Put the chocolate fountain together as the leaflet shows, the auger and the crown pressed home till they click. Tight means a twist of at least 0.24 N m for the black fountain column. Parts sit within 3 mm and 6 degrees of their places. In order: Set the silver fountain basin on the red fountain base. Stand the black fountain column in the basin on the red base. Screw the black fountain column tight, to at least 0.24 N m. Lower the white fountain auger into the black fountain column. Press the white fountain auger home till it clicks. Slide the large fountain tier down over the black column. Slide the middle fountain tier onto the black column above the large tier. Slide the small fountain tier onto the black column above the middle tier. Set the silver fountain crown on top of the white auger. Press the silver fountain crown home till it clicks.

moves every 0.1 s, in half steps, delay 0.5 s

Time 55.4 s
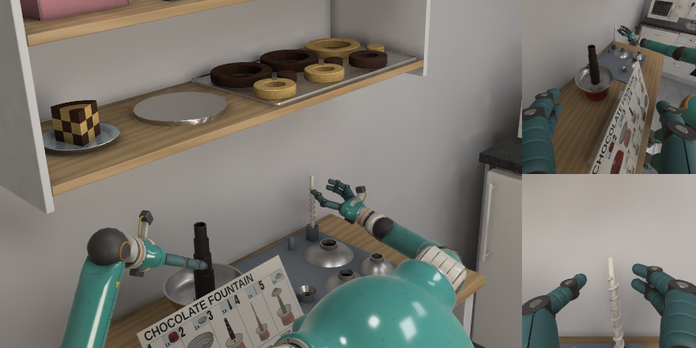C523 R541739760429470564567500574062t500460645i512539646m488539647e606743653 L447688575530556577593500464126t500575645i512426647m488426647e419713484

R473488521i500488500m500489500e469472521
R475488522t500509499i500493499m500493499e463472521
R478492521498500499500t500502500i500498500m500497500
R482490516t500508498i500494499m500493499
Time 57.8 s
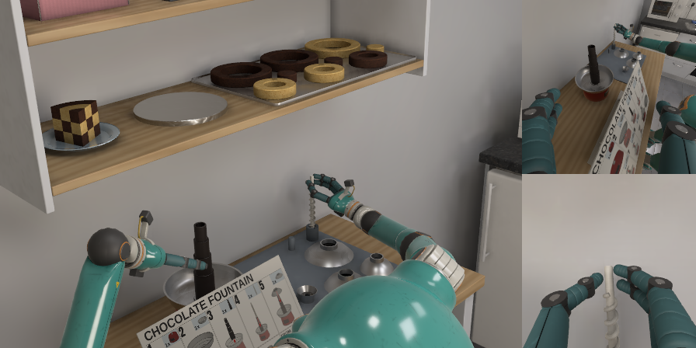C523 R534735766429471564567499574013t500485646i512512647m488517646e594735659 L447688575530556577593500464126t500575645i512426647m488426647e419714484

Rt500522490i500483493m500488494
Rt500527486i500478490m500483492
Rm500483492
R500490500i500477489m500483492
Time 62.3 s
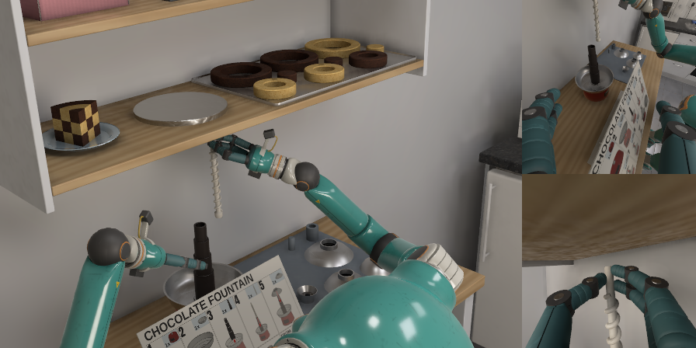C523 R465659661407464509509502600005t500489645i512510647m488511646e569733658 L447688575530556577593500464126t500575645i512426647m488426647e419713484

hold
hold
R500500500
hold
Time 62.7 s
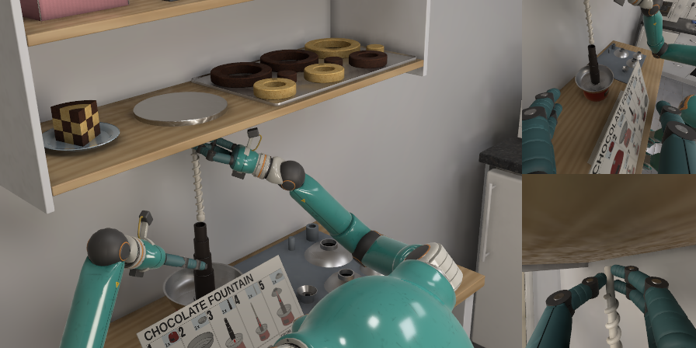C523 R458656651407464502501502600005t500489645i512510647m488511646e563732657 L447688575530556577593500464126t500575645i512426647m488426647e419714484

R502500501501500503500
R502502501t500530481i500470483
R502508501
R500516500
R500524500
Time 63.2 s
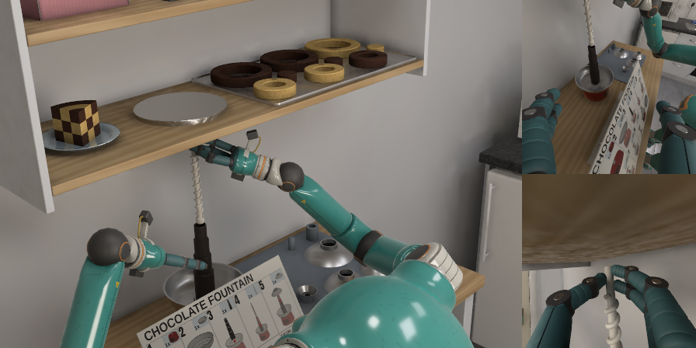C523 R458657651407464501500503600005t500489645i512510647m488511646e564732658 L447688575530556577593500464126t500575645i512426647m488426647e419714484

R500532500
R500546500
R500562500
R500570500
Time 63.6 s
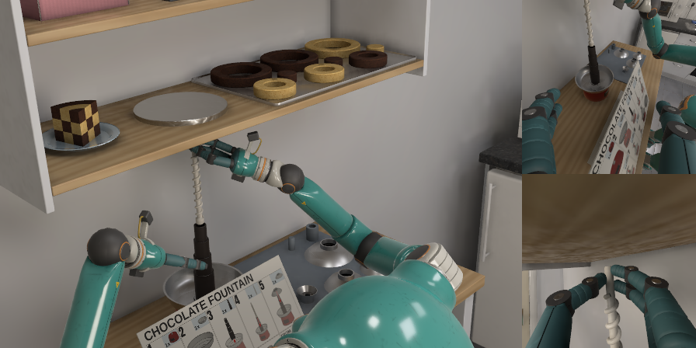C523 R458658651407463500500502600005t500489645i512510647m488511646e564733657 L447688575530556577593500464126t500575645i512426647m488426647e419714484

R500570500
R500572500
R500572500
R500572500
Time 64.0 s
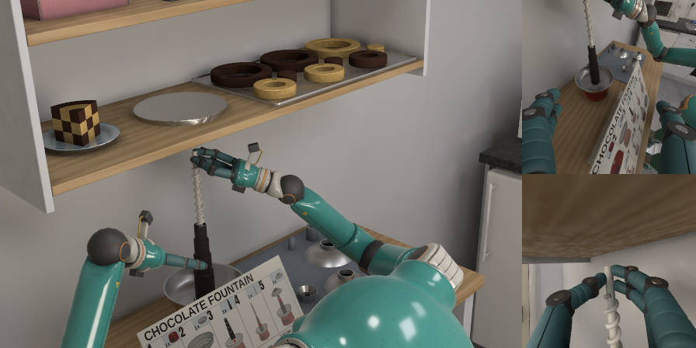C523 R458669651407463500499502600005t500489645i512510647m488511646e567741655 L447688575530556577593500464126t500575645i512426647m488426647e419714484

R500572500
R500566500
R500556500
R497546501
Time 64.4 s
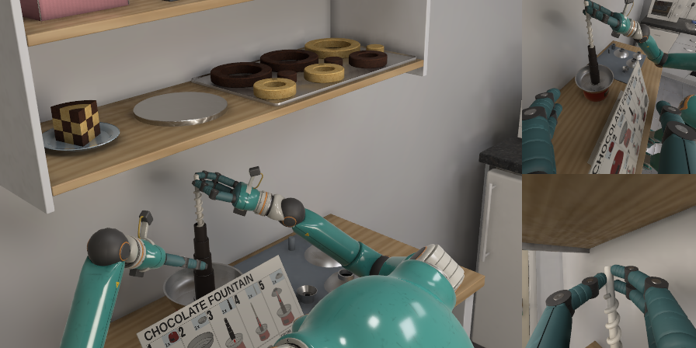C523 R458684651407463500499502600005t500489645i512510647m488511646e573750651 L447688575530556577593500464126t500575645i512426647m488426647e419714484

R499534502
R500528500
R500522500
R500514500
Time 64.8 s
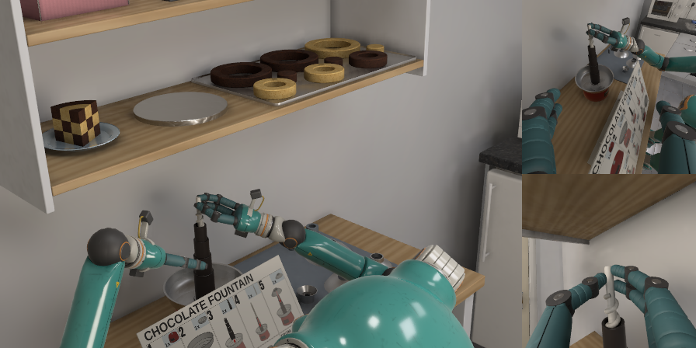C523 R459698651407463500499502600005t500489645i512510647m488511646e578756648 L447688575530556577593500464126t500575645i512426647m488426647e419714484

hold
R500502500500500500500
hold
Rt500523487i500477488m500481490
